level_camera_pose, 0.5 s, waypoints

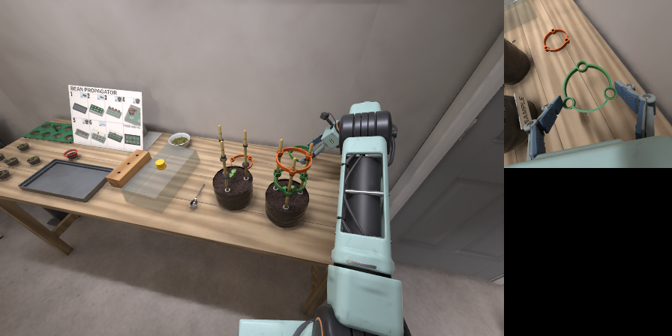R 242 587 718, -51 82 26, 46 0 89, 115. Base. Camera 690, 0 69 73, 100 0 0
R560647430449582526546500589115 B500500500

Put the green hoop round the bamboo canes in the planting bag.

R556621415470582549585500552104
